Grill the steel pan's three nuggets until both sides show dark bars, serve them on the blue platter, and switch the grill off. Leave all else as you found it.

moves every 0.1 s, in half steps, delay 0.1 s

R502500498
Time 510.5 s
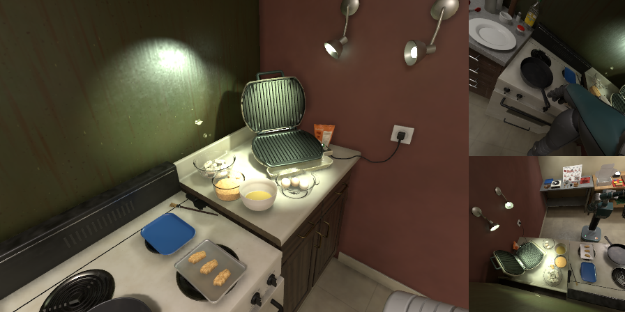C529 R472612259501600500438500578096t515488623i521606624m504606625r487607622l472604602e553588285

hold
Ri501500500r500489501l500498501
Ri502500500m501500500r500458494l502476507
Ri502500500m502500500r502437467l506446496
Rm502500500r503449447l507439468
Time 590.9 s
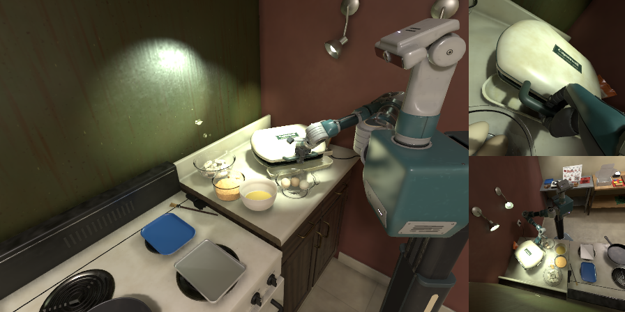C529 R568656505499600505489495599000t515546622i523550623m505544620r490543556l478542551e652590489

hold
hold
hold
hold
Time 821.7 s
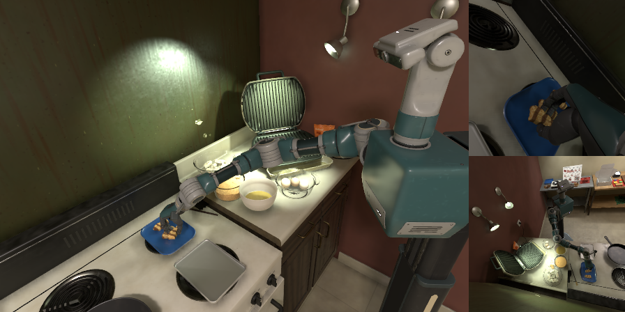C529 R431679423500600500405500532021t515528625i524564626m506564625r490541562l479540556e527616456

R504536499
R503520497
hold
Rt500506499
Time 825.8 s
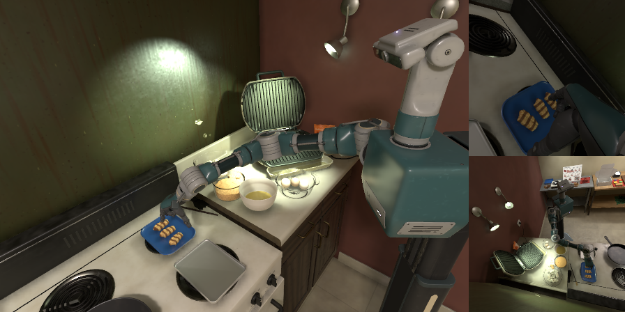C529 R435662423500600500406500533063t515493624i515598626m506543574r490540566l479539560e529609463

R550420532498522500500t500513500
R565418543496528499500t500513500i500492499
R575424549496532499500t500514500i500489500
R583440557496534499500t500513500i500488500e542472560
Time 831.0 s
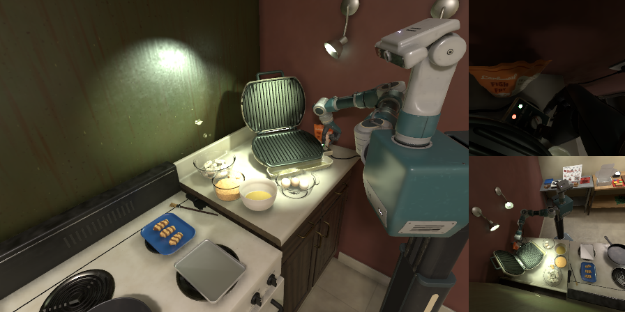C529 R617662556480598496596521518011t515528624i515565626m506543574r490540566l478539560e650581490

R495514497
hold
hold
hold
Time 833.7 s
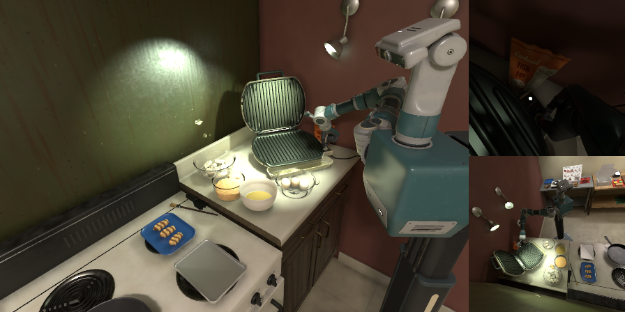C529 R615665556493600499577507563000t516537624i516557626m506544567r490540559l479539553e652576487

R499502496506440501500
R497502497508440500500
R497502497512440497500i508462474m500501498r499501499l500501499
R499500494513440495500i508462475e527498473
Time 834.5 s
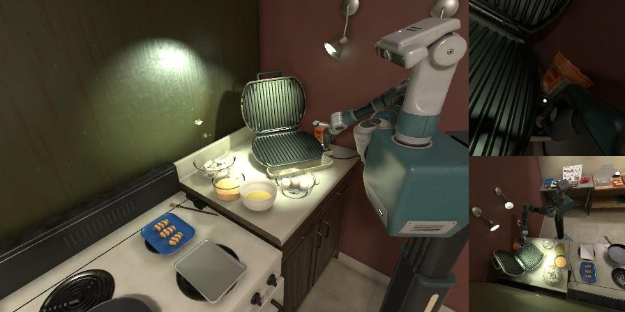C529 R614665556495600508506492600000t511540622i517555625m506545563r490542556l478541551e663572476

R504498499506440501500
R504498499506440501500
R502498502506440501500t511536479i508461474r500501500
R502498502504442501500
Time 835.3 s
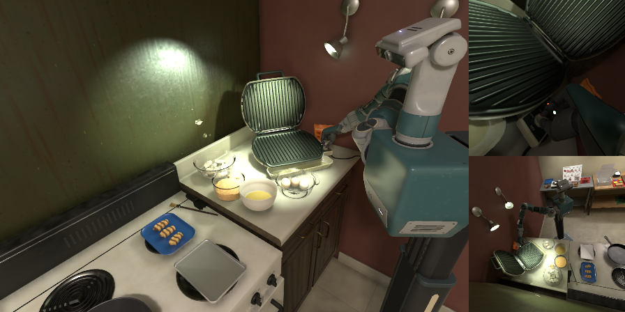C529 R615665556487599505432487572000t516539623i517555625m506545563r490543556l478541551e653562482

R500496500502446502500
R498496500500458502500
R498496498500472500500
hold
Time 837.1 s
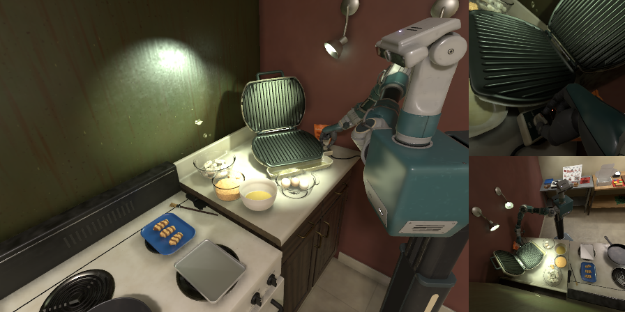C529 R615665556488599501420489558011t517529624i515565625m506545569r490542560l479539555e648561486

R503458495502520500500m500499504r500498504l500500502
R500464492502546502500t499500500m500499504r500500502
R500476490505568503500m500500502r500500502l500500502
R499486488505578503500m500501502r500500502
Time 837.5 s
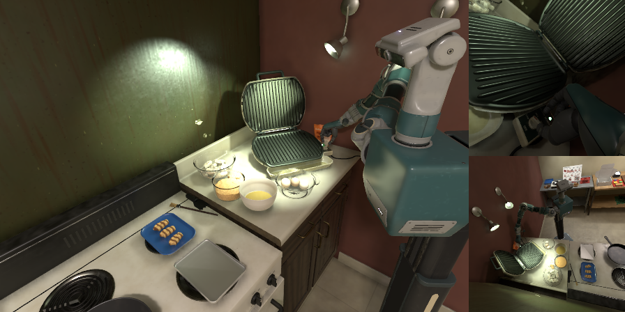C529 R616658556488599505434488574010t515529624i515565625m507543573r490539564l479539557e653555478

R499492488505580503500l500500502e585556442
R497494488502580502500r500501501
R499494494498580502500r500501501
R500496500489578505500
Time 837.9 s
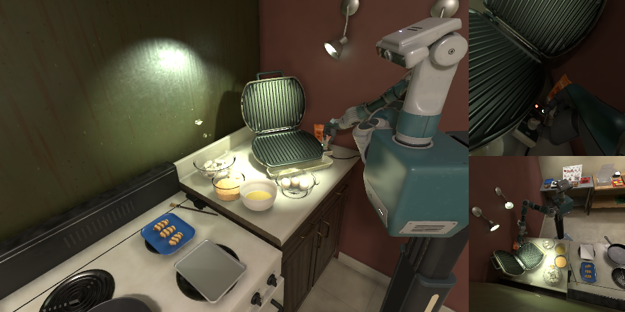C529 R616656554491599515490484598011t515529624i515565625m507544574r490540566l478539559e668568468

R504496507479576509500
R504496509472576513500
R509496510471574515500
R508498508471574515500e465510543
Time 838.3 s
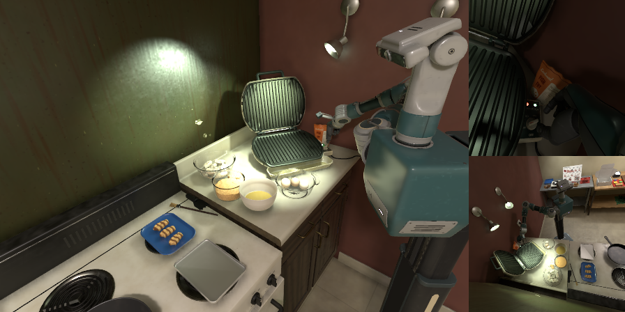C529 R617655556487599503542502591011t515529624i515565625m507544574r490540566l478539559e663568475

R508496506474574512500
R503496503476576510500
R500496502479578505500
R498498498482578500500
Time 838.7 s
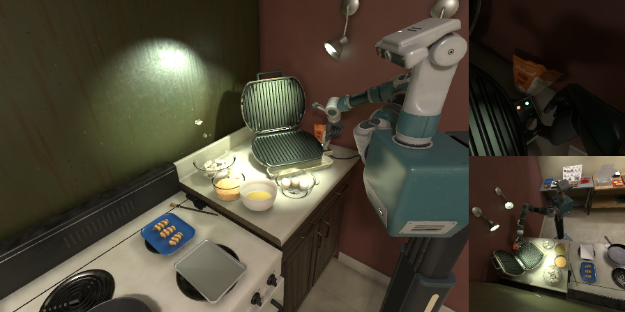C529 R618655556480598496577518561011t515529624i515565625m507544574r490540566l478539559e656570483

R497498497483578496500
R499496494483576496500
R499496496485568495500
R499498496489552496500
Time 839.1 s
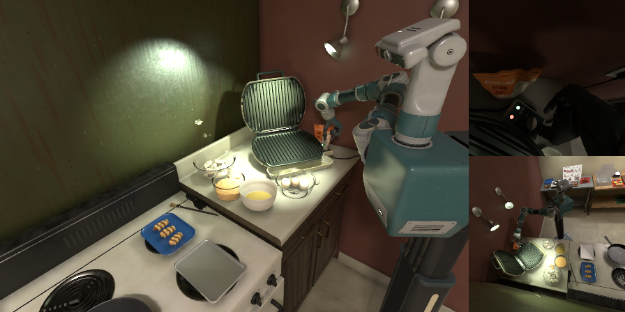C529 R618654556479598496597521510011t515529624i515565625m507544574r490540566l478539559e647573491

R497498497493532497500
R499498496496514499500
Re495512505
R500498498500500500500
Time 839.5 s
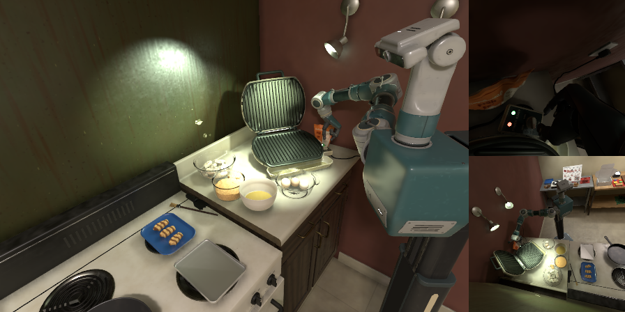C529 R618654556480598495597520489011t515529624i515565625m507544574r490540566l478539559e644574493

R500498498
R500500498500502500500
R497504497498510500500
R495510497496520499500
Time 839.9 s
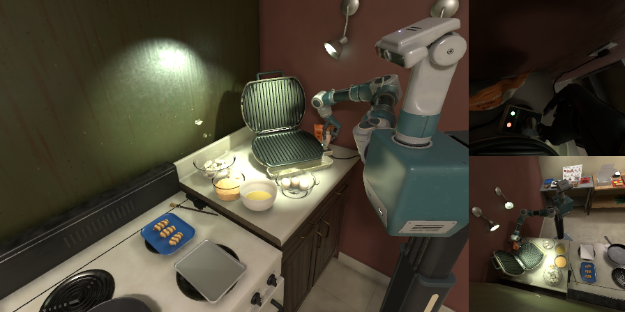C529 R618654556479598495597520487011t515529624i515565625m507544574r490540566l478539559e644575493

R495514497495528497500
R495516497493532497500
R495516495494534499500
R495516495494532499500
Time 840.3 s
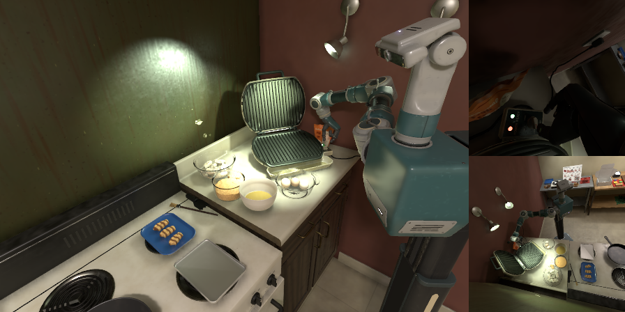C529 R617657556480598496593518469011t515529624i515565625m507544574r490540566l478539559e639578496

R493520495494528499500
R493526495494524499500
R491528496498514498500
R493526497
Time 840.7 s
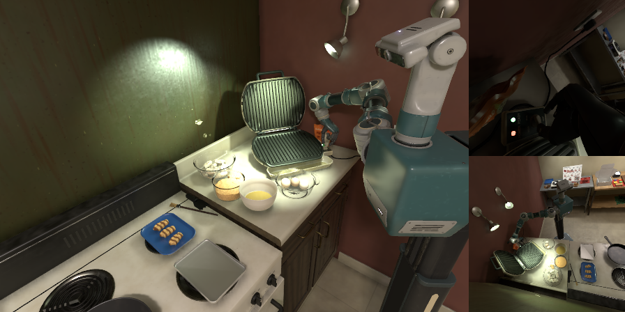C529 R616663555479598496585516450011t515529624i515565625m507544574r490540566l478539559e635581499

R495516495
R499506496500500500500
hold
hold
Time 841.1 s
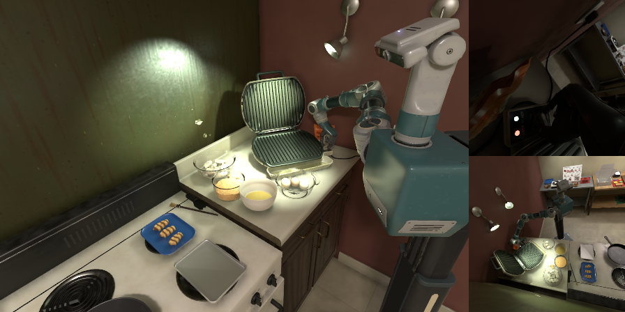C529 R616665555480598496585515450011t515529624i515565625m507544574r490540566l478539559e634582499

hold
R495498497501500494500t500505500i500496500
R493498497503500487500
R491500498504500483500t500505500
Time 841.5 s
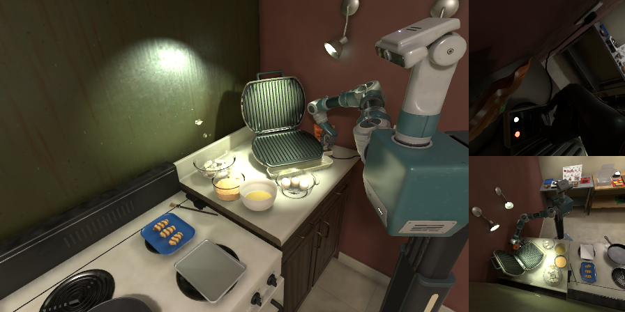C529 R615665555484599496586512450006t515532624i515562625m507544574r490540566l478539559e633582500

R491500498505500485500t500504500i501496500
R495500497502500489500t500504500
Rt500504500i501496500
R500500498t500501500i500499500
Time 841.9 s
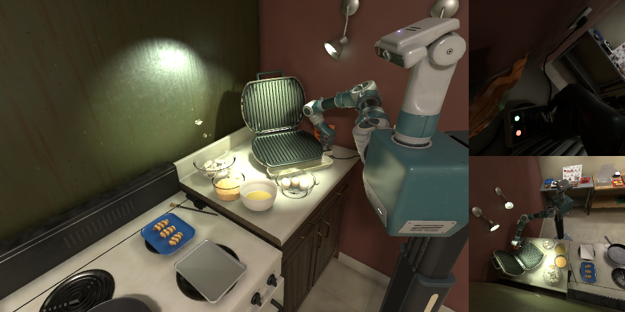C529 R615665556492600498587506451002t515536625i516560626m507544574r490540566l478539559e630582501

Rt501516494i502485494m500500498r500500499l501500499
Rt504531485i506470485m500500497r500500497l501500497
R500500498502494500500t506540476i509461475m500500497
R497500497502484502500t505539477m500500497r500500497
R500500498504468501500t504539477i509460475m500500497r500500497l501500498
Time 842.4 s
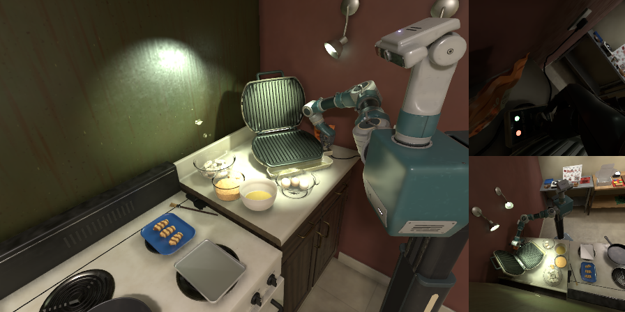C529 R615665556492600498590506456000t517539624i516559625m507544571r490540563l479539556e631581500

R500500498505452503500m500500497l501501498
R500502498507442503500m500500497r500500497l500501498
R500502498507440503500m500500497r500500497l500500498e533484482
R499502496507438503500
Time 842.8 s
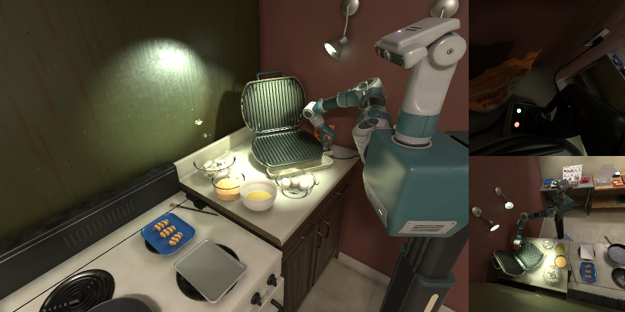C529 R615665556493600498599507489000t516539624i516559625m507544567r491540560l479540554e636578498

R499502496505438505500m500500497r500501497l500501498
R501502496505438505500
R502502498505440503500
R502502498505440503500m500501498r499501499l500501499
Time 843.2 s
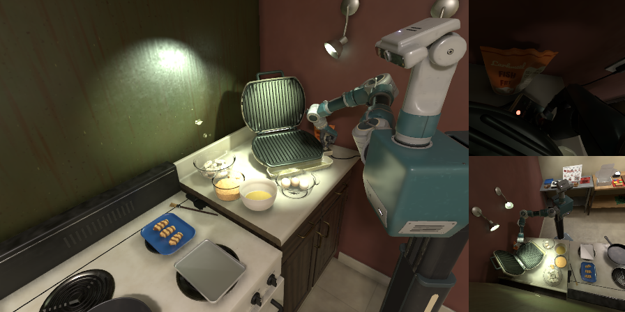C529 R615665556493600498595508530000t517539624i516559625m507544565r491541557l479541552e642573494

R502502498505440503500e535490475
R502502498505438505500
R502502498505438503500t503539477r500502499
R502502498505446503500
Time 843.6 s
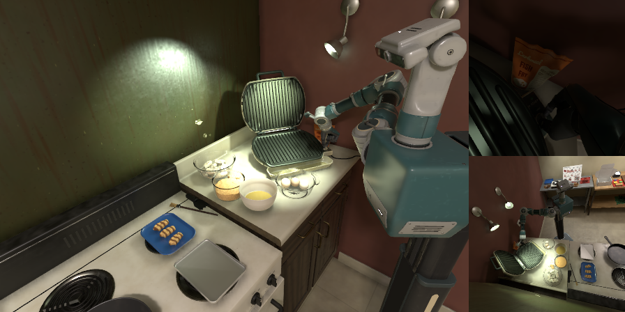C529 R615665555492600498571507570000t519539624i516556624m507545563r490542556l478542551e649570488

R500500500504458501500
R500500500504472501500i508464477
hold
R498500500500494502500
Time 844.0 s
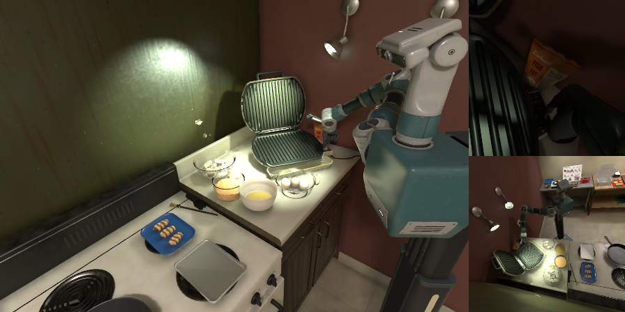C529 R615665555492600499559505581000t521539624i516556624m507545563r490543556l478542551e652568485

Rt498539477
hold
R498500500500502502500t499530484i506471484
R500498502496514509500t498511496i502489496
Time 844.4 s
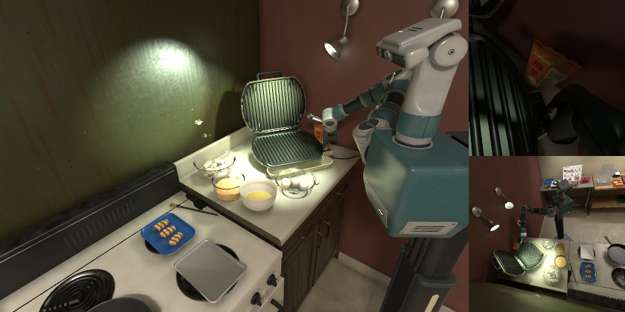C529 R615665555492600499559506581000t521539624i516556624m507545563r490543556l478542551e652568485

R503498503491526516500t500499500i500501500
R503498503493522514500t500499500
Rt501500499i500503500
Rt500500499i499504500
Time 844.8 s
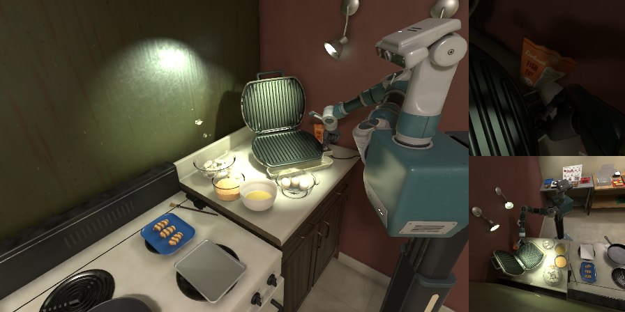C529 R616665556483599496568514572002t521534625i516557624m507545563r490543556l478542551e653569485

Rt499495500i499508501m500500502r500499501l500499501
Rt496493500i499508501m500501504r500499502l500500503
R502492498500502502500t495494500i499504501m500499505r500498506l500499503
R504478499501502504500t496498500m499498507r500499504l501497504
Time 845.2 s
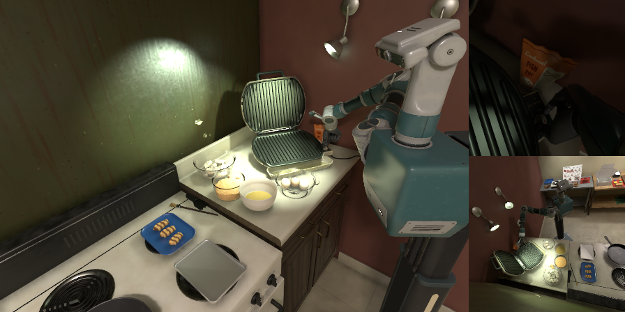C529 R616665556483598496568514572012t518528624i515565625m507545567r490542559l478541553e653569485

R508464500499500504500r500499507l501498505
R510450500499500504500t499501500m499499505r500499505l500500503
R510450500499500504500m500500502r500499503l500501503
R508458500m500500502r500500502l500500502
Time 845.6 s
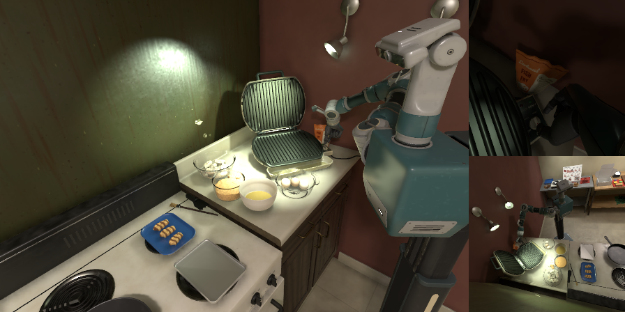C529 R618656557480598496568517572011t516529624i515565625m506543573r490540565l478540558e657566481

R504474499
hold
R498496498
hold
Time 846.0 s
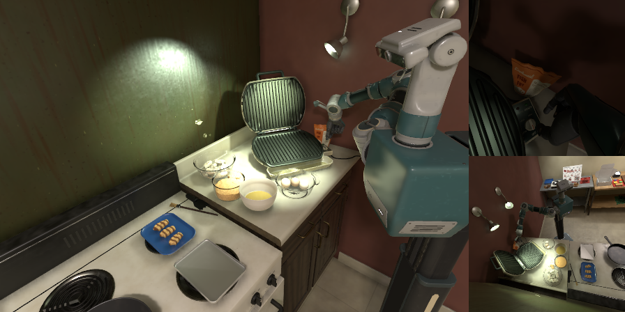C529 R619653557480598496568517572010t516529624i515565625m506543573r490540566l478539560e657565479

hold
R497480497t499497500i500503500
R497458495500498500500t499491500i500509500
R496434482500492500500t500486500i500514500e515482476
R495424468500484500500t500483500i500517500m500500501e525480464
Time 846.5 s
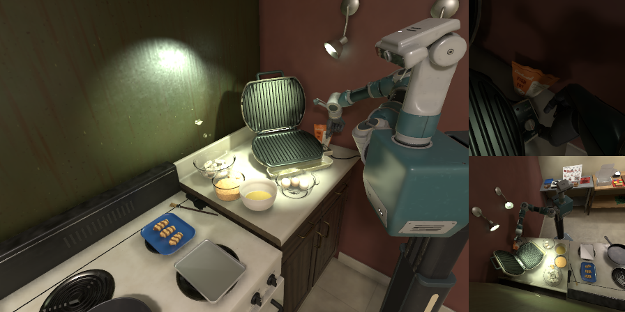C529 R618648557480598495567517572019t515523624i515571625m506543574r490540566l478539560e659562477

R493426450502476500500t500482500i500517500
R491438441500470500500t500482500i500517500e537486446
R490460447500474500500t500482500i500517500e548538458
R492478465498482500500t500484498i500516498e553604480
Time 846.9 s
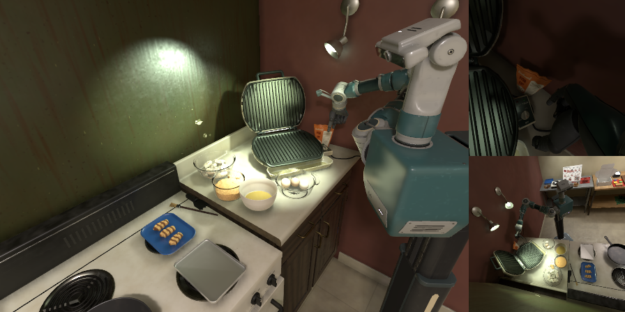C529 R617633545481598492552517584057t515498625i515596626m506543575r490540566l478539560e667561466

R492488475498486500500t500490498e550660493
R493488479498488500500e529672502
R492486475500488500500
R492486473500488500500e498612500
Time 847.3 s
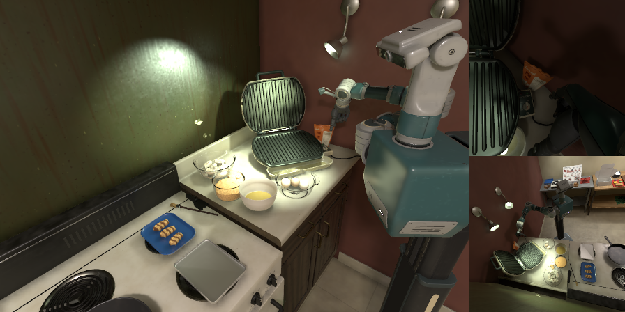C529 R617630541481598490545517588071t515488623i515606624m506543575r490540566l478539560e674589464

R495484470500488500500e487614505
R495488477500490500500e485598506
Re489538507
hold
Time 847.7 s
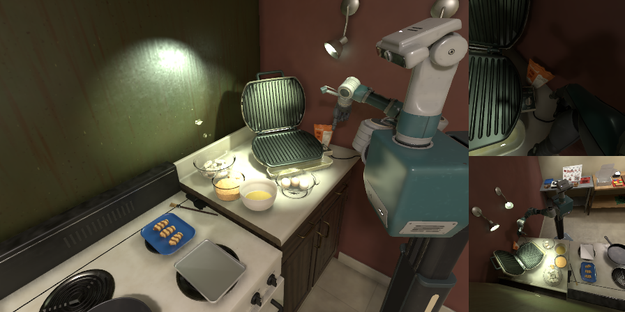C529 R616628537482598490539517591072t515488623i515606624m506543575r490540566l478539560e672606465

hold
hold
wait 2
R493498497
hold
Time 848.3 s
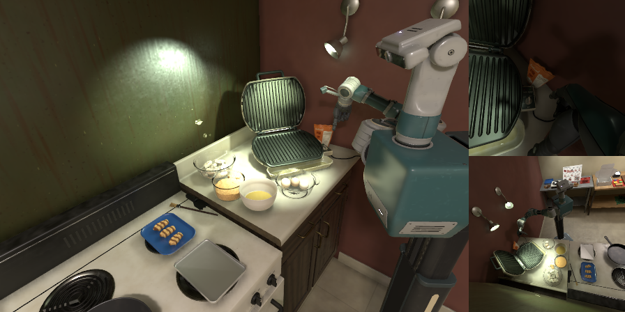C529 R616628537482598489539517590072t515488623i515606624m506543575r490540566l478539560e672606465

hold
R498500498
hold
hold
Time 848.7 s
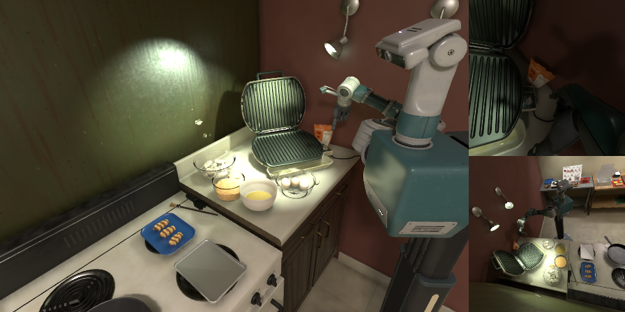C529 R616628537483598489539517590072t515488623i515606624m506543575r490540566l478539560e672606465

hold
hold
hold
hold
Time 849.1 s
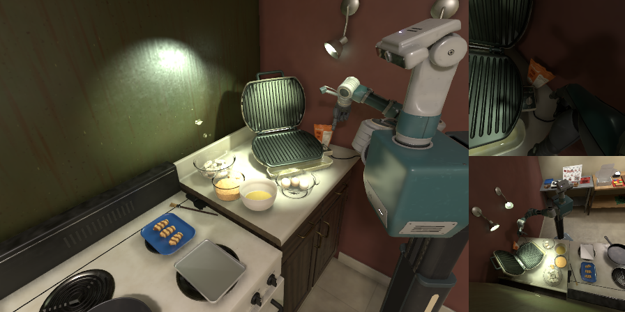C529 R616628537482598489539517590072t515488623i515606624m506543575r490540566l478539560e672606465

hold
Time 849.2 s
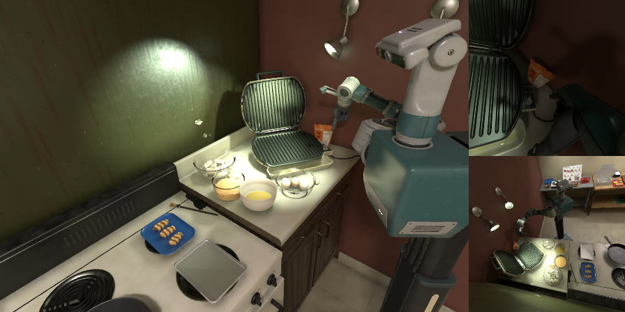C529 R616628537482598489539517590072t515488623i515606624m506543575r490540566l478539560e672606465

hold
hold
hold
hold
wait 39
done
